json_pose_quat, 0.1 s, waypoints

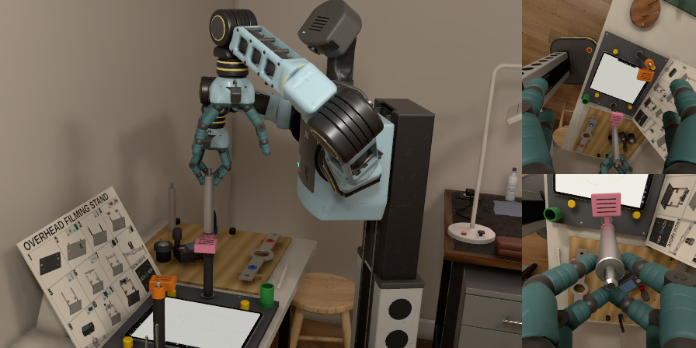R 334 -114 337, 3 0 -100, 98 -21 3, 17, tips 18 -16 130, 19 17 131, -19 5 126, -19 -5 126. L 312 236 512, 0 0 -100, 100 0 0, 112, tips 19 66 131, 19 -66 131, -19 -66 131, -19 66 131. Base. Camera 400 1413 820, -12 -95 -29, -99 11 4
{"right": {"position": [0.334, -0.114, 0.337], "rotation": [0.008, 0.778, 0.629, 0.010], "gripper": 0.017, "thumb": [0.018, -0.016, 0.130], "index": [0.019, 0.017, 0.131], "middle": [-0.019, 0.005, 0.126], "ring": [-0.019, -0.005, 0.126]}, "left": {"position": [0.312, 0.236, 0.512], "rotation": [0.000, 0.707, 0.707, -0.002], "gripper": 0.112, "thumb": [0.019, 0.066, 0.131], "index": [0.019, -0.066, 0.131], "middle": [-0.019, -0.066, 0.131], "ring": [-0.019, 0.066, 0.131]}, "base": [0.000, 0.000, 0.000]}

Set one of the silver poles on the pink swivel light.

{"right": {"position": [0.325, -0.109, 0.334], "rotation": [0.011, 0.929, 0.370, 0.006], "gripper": 0.003, "thumb": [0.018, 0.011, 0.116], "index": [0.019, -0.026, 0.101], "middle": [-0.019, -0.022, 0.106], "ring": [-0.019, 0.022, 0.106]}, "left": {"rotation": [0.000, 0.710, 0.704, -0.001]}, "base": [0.000, 0.001, 0.000]}
